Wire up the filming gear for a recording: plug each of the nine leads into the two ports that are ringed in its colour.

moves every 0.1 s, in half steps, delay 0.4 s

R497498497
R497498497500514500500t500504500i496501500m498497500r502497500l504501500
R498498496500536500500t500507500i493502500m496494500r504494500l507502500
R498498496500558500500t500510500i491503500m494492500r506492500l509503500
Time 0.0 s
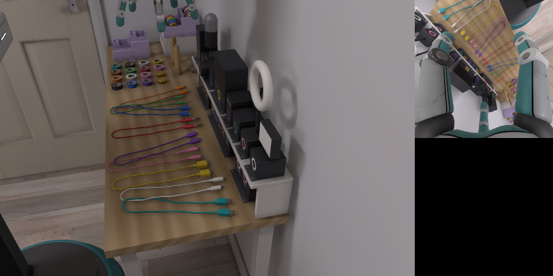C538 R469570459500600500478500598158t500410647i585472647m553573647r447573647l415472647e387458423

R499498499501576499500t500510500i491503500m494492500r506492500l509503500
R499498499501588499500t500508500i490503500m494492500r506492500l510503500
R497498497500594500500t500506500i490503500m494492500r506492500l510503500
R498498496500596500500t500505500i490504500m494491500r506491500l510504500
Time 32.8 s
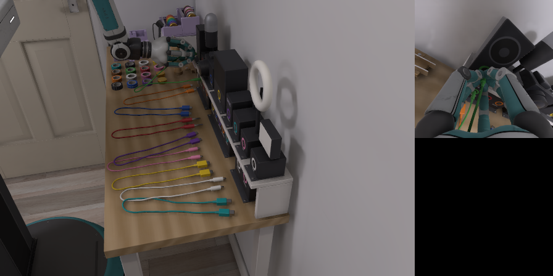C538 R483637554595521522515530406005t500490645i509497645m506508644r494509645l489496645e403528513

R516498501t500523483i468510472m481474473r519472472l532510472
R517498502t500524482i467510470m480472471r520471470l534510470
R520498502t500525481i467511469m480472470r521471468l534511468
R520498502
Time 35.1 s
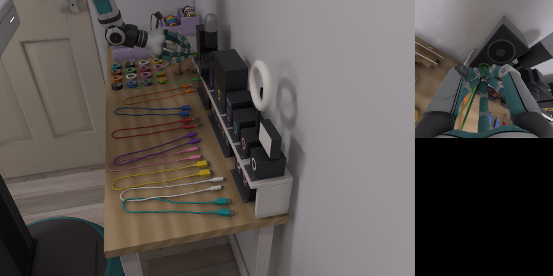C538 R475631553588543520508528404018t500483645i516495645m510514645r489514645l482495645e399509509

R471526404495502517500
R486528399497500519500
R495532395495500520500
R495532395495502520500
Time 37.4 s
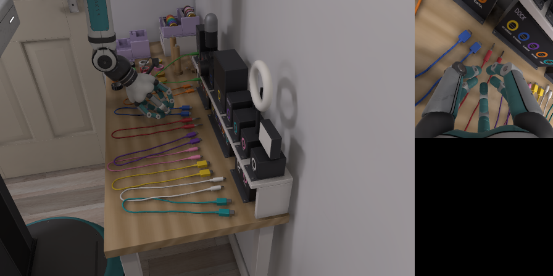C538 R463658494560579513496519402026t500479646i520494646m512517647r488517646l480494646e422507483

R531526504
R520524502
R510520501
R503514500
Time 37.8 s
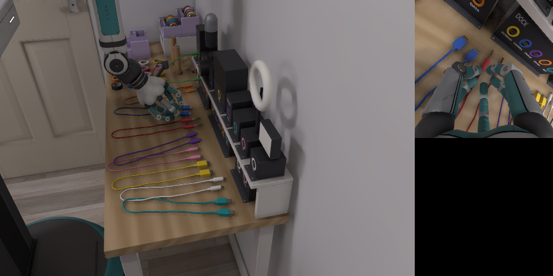C538 R472663496560579514497519402026t500479646i520494646m512517647r488517646l480494646e425513481

R500508497t500501500i499500500m499499500r501499500l501500500
R497506497i498501499m498498499r500499500l501500500
R499506499t500504498i494502497m496494497r502496498l504502498
R499506499t500505498i492502497m495493497r502495498l505503498
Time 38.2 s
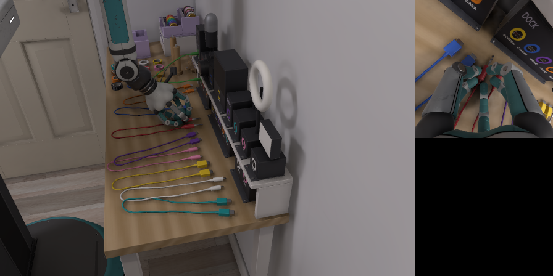C538 R476668497560579514497519402025t500479646i520494646m512517647r488517646l481494646e427518482

R497506497t500503498i495501498m497496498r500497499l502502499
R494504497t500502499i497501498m498497498r500497499l501502499
R494504497
Rt500502500i498501500r499497500l501503500
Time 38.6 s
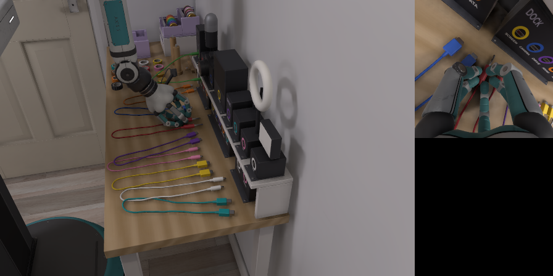C538 R476669497559579514497519402017t500482645i516495645m510513645r492513644l486494644e427519482

Rt500501500i499501500r498498500l499503500
hold
Rt500501500i498501500r499498500l500503500
hold
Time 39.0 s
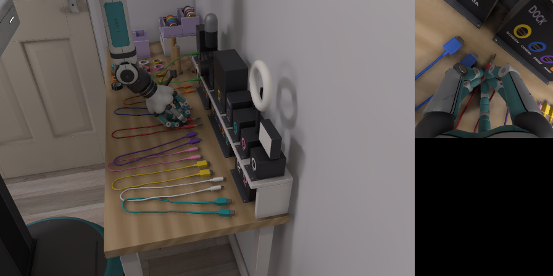C538 R476670496560579514497519402011t500485644i513496643m508510643r495512643l489493643e427519482

hold
Rr499497500
R497504497501500499500t500501500m498498500l501503500
R496504496502500491500i498501499
R494502497503500484500t500502499m498498499
R494500497505500480500t500503499i496501499m497497498r500496499l502503499
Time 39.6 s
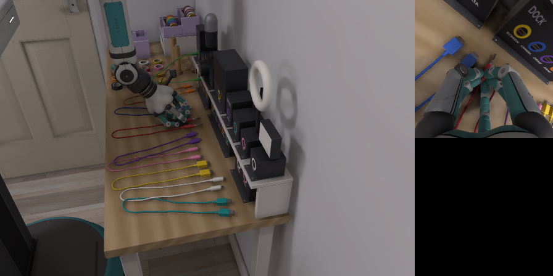C538 R475670496560579514497519402011t500485645i513496644m508510643r495512643l489494643e427519482

R494498497506500478500i497501499
R497498497503500484500
R499494499t500501500i499501500m498499500r499497500l500503500
R499490499t500502499i498501499m497498499r500496499l502503499
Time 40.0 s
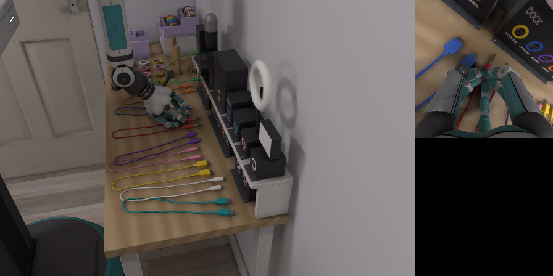C538 R475669496566573515499521402010t500486645i512496644m508509644r495511644l489494643e427523483

R499486499t500503498i497502498m497497498r501495498l503503498
R497482497
R499476499t500503499m497497498
R500474497l504503498
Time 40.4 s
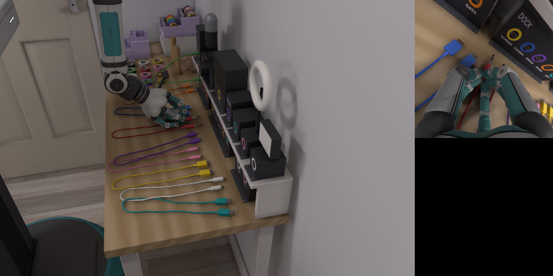C538 R475668496572567517501523403010t500486645i511496644m508510645r494512645l488494644e427524484

R500476497
R499484499m497497498
Ri497501499
hold
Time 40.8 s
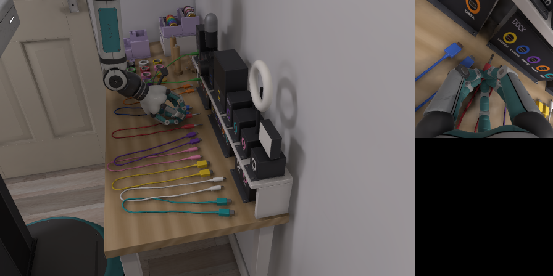C538 R475664496572567517501523403009t500487645i510496643m507509644r494511645l488494644e426520484

hold
hold
hold
hold
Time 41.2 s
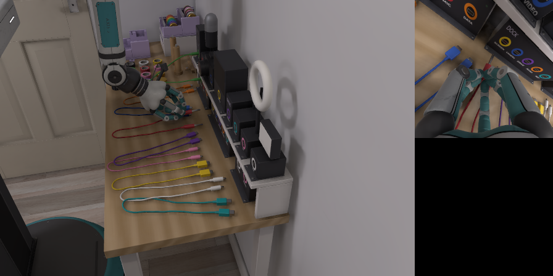C538 R475662496572567517501523403009t500487645i510496644m507509644r494511645l489494644e426518484

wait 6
R495496512500490500500
R490496529500480503500
R485494543499474504500r502494498
R482494553499472504500
R479494565499476504500
R477492573497482506500t500503499m497496498r502494497l504504498
R476490581497494506500
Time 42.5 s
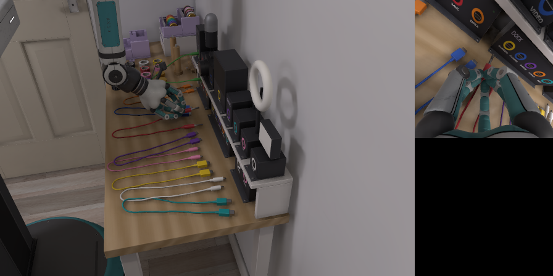C538 R473662501570568523510523403009t500487645i510496644m507509644r494511645l489494644e425517484

R477488582499504504500
R484482574499514504500t500504498i496502498l505504497
R496474561497524506500
R518476537499528504500
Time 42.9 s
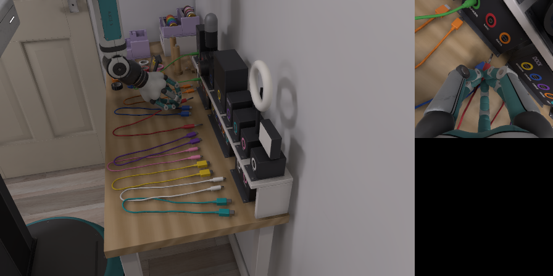C538 R469661517563571532524522405008t500487645i510496644m507509644r494511645l489494645e419515492

R536484514500528503500
R540494504500520503500
R530498503500510500500
R513500501
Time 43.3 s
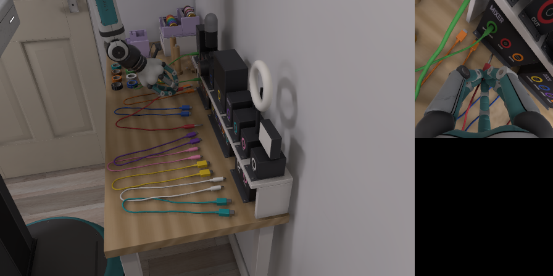C538 R467657532564574523511521403008t500488645i510496644m507509645r494511645l489494645e410511501

R503498500500502500500
hold
hold
hold
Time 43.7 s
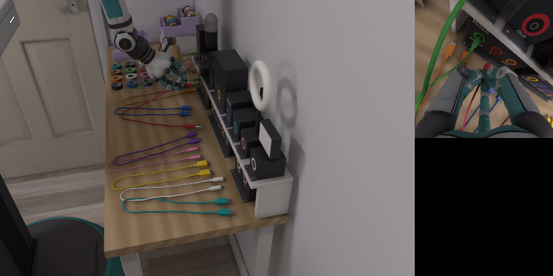C538 R474656533565575515498521402008t500488645i510496644m507509645r494511645l489494645e411512501

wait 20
R504498496500502497500
R508500497
R508500497500502497500
R506500497
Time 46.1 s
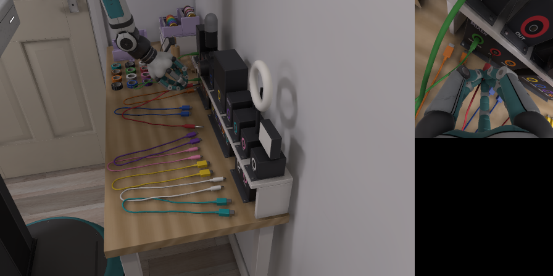C538 R475656534565575514497521402008t500488645i510496644m507509645r494511645l489494645e411513501

R503500497
R503500497
R503500497
R501500499
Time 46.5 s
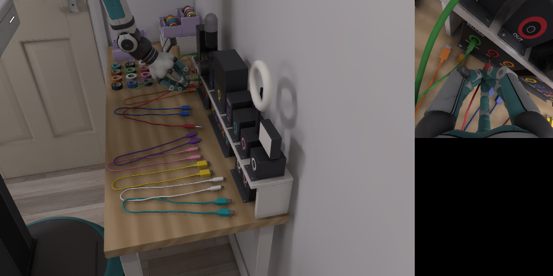C538 R477657533567573513496521402008t500488645i510496644m507509645r494511645l489494645e411514501

R503498500
R504498498
R504498498501500496500
R503496500502500491500
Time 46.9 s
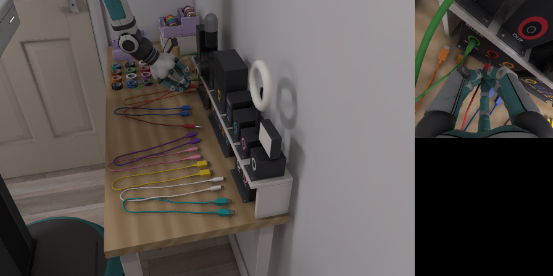C538 R477657533567573513496521402008t500488645i510496644m507509645r494511645l489494645e411515501

R507496501502500489500
R510498501504500487500
R510500501503498484500
R514500502503498481500t500503499i497501499l504503498
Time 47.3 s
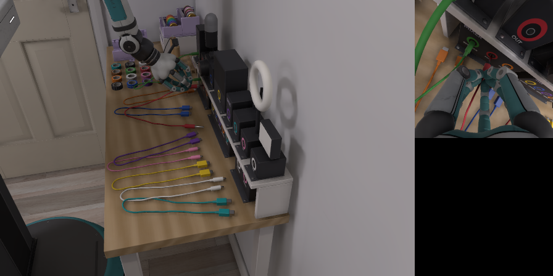C538 R479657534569571514497521402008t500488645i510496644m507509645r494511645l489494645e412516501

R517498502505500480500l505503498
R514500502505500483500
R513496504504500487500t500503498i497502498
Rm497496498
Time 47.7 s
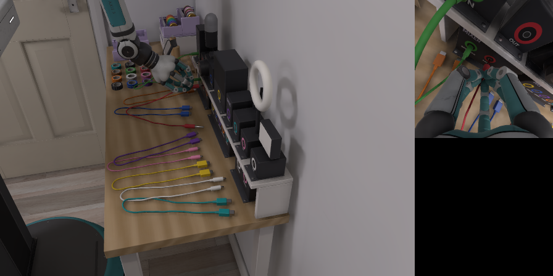C538 R481657534576563515500523403008t500488645i510496644m507509645r494512646l488495645e412520503

hold
hold
hold
hold
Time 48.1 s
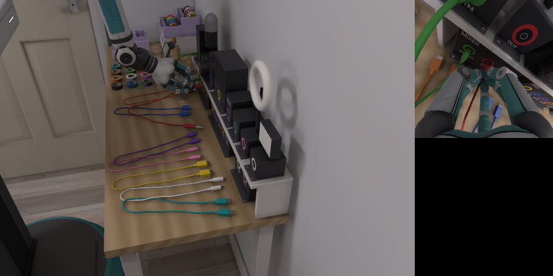C538 R482657534581557517502525403008t500488645i510497644m506509645r493512646l487494646e412524504

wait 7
R506496500503500484500
R501496499507498471500t500501499i499501499m499498498r502495497l505503497
R499500499508498467500t500496500i505499501m503503500r498500499l499501499
R499504499508498464500t500496501i506498502m504504501r498501500l498501500
R501510499509498463500t500493502i508498502m505507502r495504501l494499501
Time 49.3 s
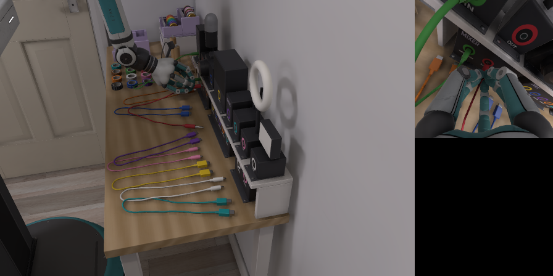C538 R481657534583554517503525403008t500488645i510497644m506509645r493512646l487495646e412525505

R501514499510498466500t500496501i505499501m503504501r496503501l495500501
R507512498506500478500t500496501i504499501m503504501r495504502l493499502
R511508499t500502500i499500500m499499500r499500500l500501500
R508500500t500504498i496501498m497496498r503496497l505502497
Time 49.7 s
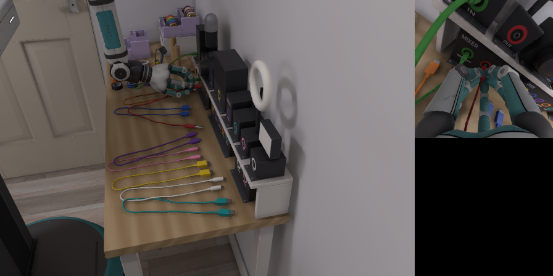C538 R481658534593530521512529405016t500483646i515495646m509513646r491514646l485494646e411539507

R503498500t500513493i483505490m489485490r512484489l519506489
R501498499t500502501i499500501m499499501r501498501l502500501
R501498499t500497502i504499502m502503502r497504502l496499502
Rt500509495i487505492m491488491r508489492l514505491
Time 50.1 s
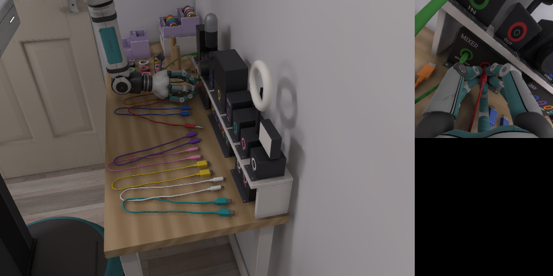C538 R484660535595521522515530406020t500483646i517495646m510514646r488515646l482495646e411547507

R503498500t500524483i469510475m480473474r520473475l532510474
R501498499t500529477i463512465m477468464r523468465l538512465
R501498499t500527479i466511467m478470466r522470467l536512466
R504498498i466511468
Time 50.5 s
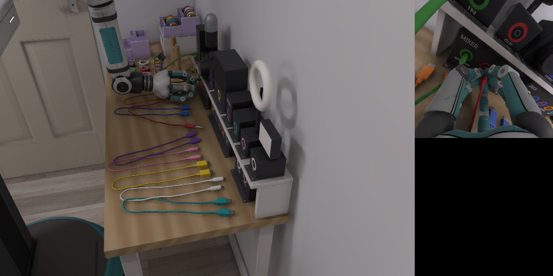C538 R484660535595521522515530406011t500487645i512496644m508510644r491512644l486496644e411547507

R508498500t500527478i465512466m477469464r522469465l537513464
R513498501
R517498502
R520498505500500500500
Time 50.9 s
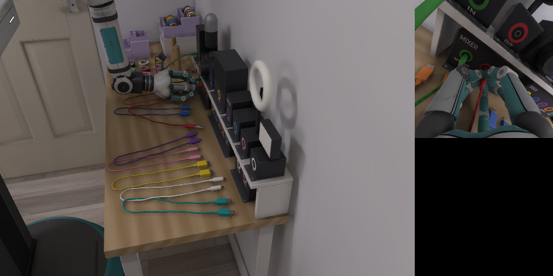C538 R484660535595521522515530406007t500489644i510497643m506509643r493510643l488496643e411547507

R521498503
R519498503
R517498502
hold
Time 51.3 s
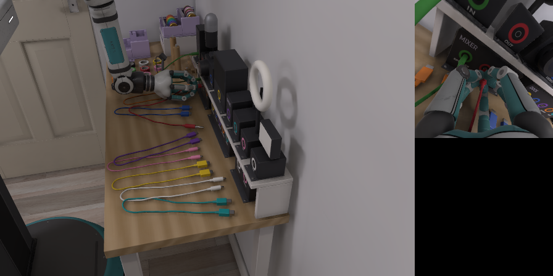C538 R486660535595521522515530406007t500489643i510497642m506509643r493510643l488496643e412547506

R514498502
hold
hold
R506498500t500523483i469510473m480472471r520473472l532511472
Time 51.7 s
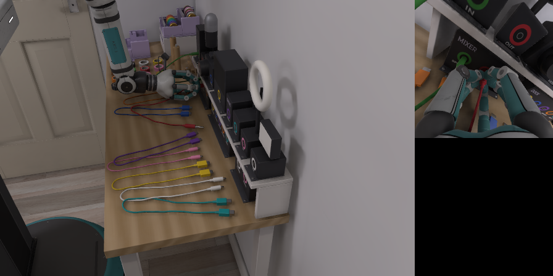C538 R487660536595521522515530406007t500489643i510497642m506509643r493510643l488496643e412548506

R500498497t500516490i478507484m486480483r514480483l523508483
R497498497t500506497i492503495m495493495r505493495l509503495
Rt500500499i499500500m499500500r500499500l501500500
R494496497499500504500t500500499i500500499m500500499r500500499l500500499
R488494495498500509500t500500499i500500499m500500499r500500499l500500499
R477486493498500514500t500500499i500500499m500500499r500500499l500500499
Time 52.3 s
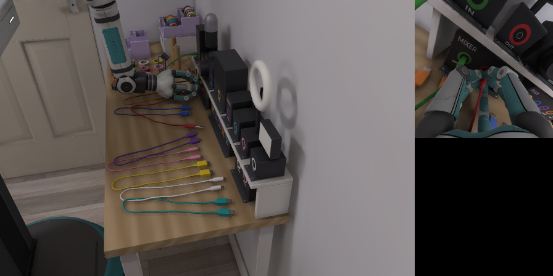C538 R487660535595521522515530406008t500488644i510497643m507509644r492511644l487495644e412547506

R468476490495500520500
R463466491494500527500t500499500i501500500m500501500r500500499
R458462487493500532500t500498500i502500500m501502500l500501499
R455462473494500527500t500496502i504499502m503504502r498502502l498500501
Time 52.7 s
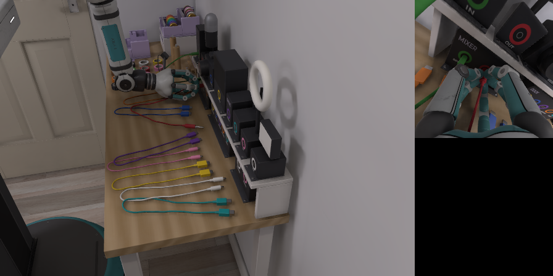C538 R485660535594525522514530405012t500486644i512496643m508511644r491513644l485494645e412545506

R454466456495500520500t500495502i505498503m504504502r498503503l496499502
R457470434494502519500t500496502i505498502m503504502r497503502l496499502
R462476414495502520500t500497501i504498501m502503501r498502501
R472484402497500521500t500498501i503499501m502502501r499502501l498499501
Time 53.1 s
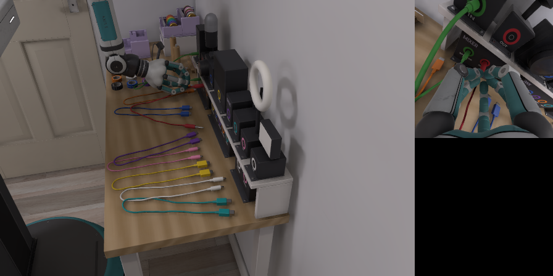C538 R475652532586547520508527404015t500484644i514496643m508512644r491513644l485495644e410522506

R482492395496500523500
R487500394494500524500
R489506399494500522500
R492520410495500520500l499500500
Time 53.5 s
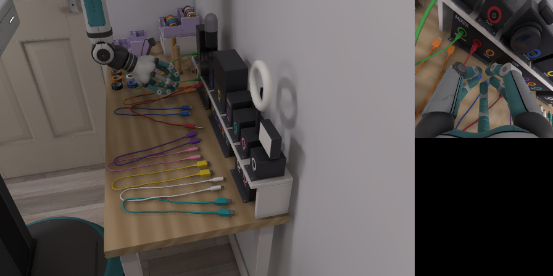C538 R467648514578560518503525403024t500480646i519494646m512516646r488516646l481494646e412509497

R498532425497500519500
R503538446497500516500
R505534464496500510500
R502520483
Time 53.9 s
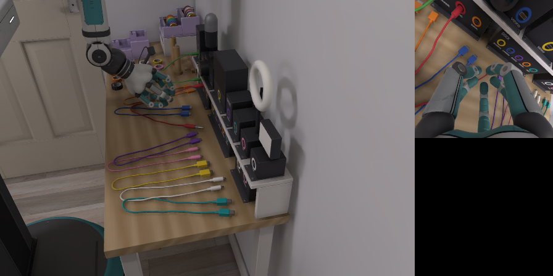C538 R464650492567573516500521402025t500479646i519494646m512517646r488517647l481493646e420503481

R500504494
hold
hold
hold
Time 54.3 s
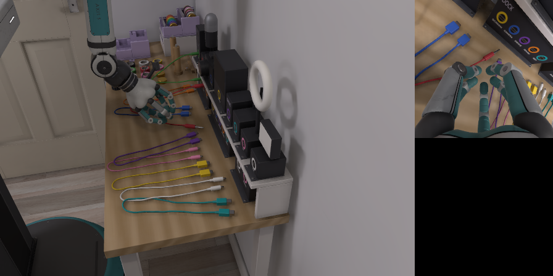C538 R465658484560578514498519402025t500479647i519494646m512517646r488517647l480493646e426507475

R513504504501514501500
R526510510501528501500
R530512514500534500500
R530512514499534499500
R530514514500532500500
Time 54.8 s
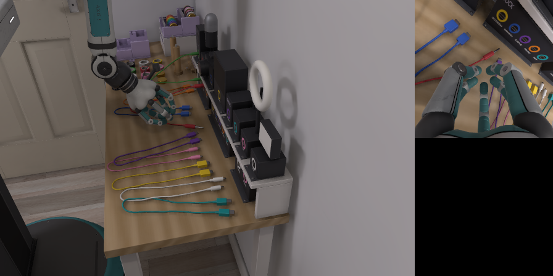C538 R466658484561579512494519402025t500479647i519494646m512517646r488517647l480493646e425507476

R529514513500532500500
R527518508500530500500
R523522507500524500500
R517522502500514500500
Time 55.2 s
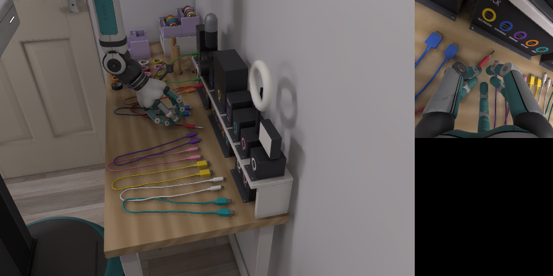C538 R473662487561579496469519407025t500479647i519494646m512517646r488517647l480493646e423511483

R510520498
R503514497
R500508497t500502500i499500500m499499500r501499500l501500500
R499506499t500502499i498501499m499498499r500498499l500501500
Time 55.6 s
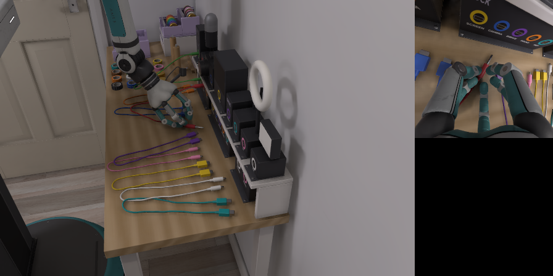C538 R478666489560579485453519414025t500479647i519494646m512517646r488517647l480493646e423517487

R499506499t500505498i494502497m496495497r502495498l504502498
R497506497t500505498i493503497m495494497r502494498l504503498
R497506497t500503499i496501498m497497498r501497499l502502500
R496504499t500502499i497501499m498497499r500497499l501502500
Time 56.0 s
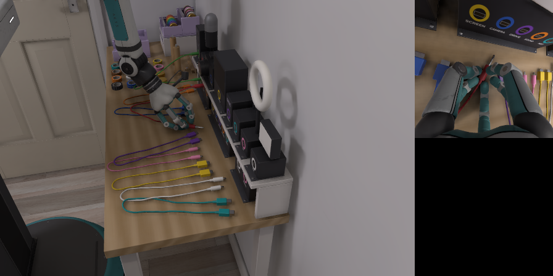C538 R479669489560579485453519414022t500481646i519494646m512516646r491515645l483493645e424519487

R496504499t500502499i497501499r500497499l501503500
Rm498498499
Rt500501500i498500500r499497500
hold
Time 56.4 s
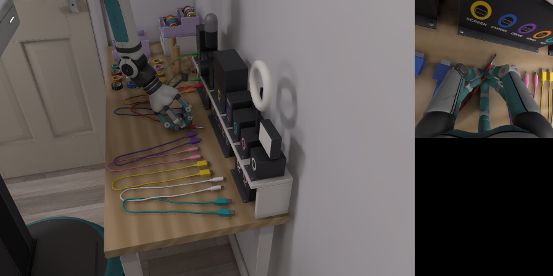C538 R478670489560579485453519414012t500485645i513496643m509511644r495512643l488494643e424520488

Rt500501500i498501499
Rr499497499
Rt500502499i497501499m498498499
hold
R497504497500500500500
R494502497498500490500l501503500
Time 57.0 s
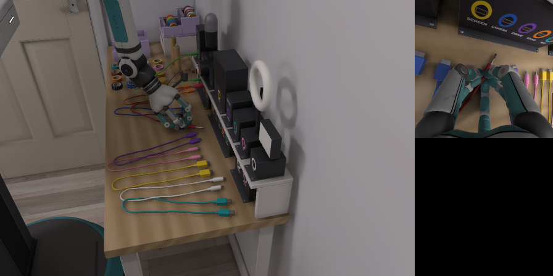C538 R478670489560579485453519414011t500486645i513496644m509511644r495511644l489494643e424520488

R494502497496498483500
R494500497495498479500r499496499
R494498497495500479500t500502499i498501499m497498499r500496499l501503499
R497498497496500486500i498501499r500496499
R498496496t500501500i499500500m498499500r499497500l499503500
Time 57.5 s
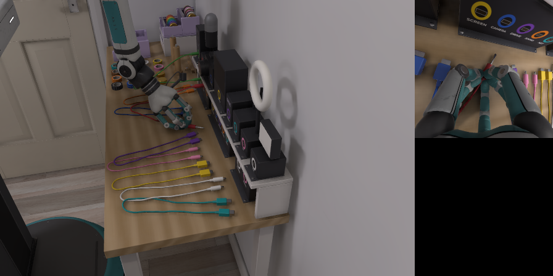C538 R478670489565574484455521413010t500486644i511496644m508510644r495511643l489494643e423522490

R498492496t500502499i498501499m498498498r500496498l501503499
R500486497l502503499
R499480499i497501499m497497498r501495498l503503498
R499476499t500502499
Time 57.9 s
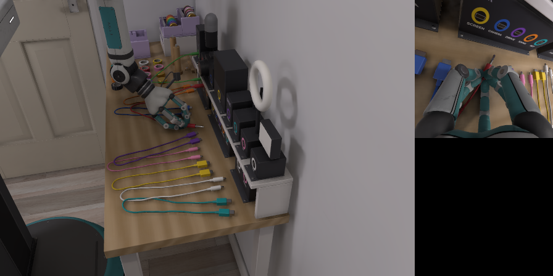C538 R478669489572567482457523413010t500486644i511496644m508510644r494511644l488494644e422526493

R499474499i498501499
R499476499
R499484499
hold
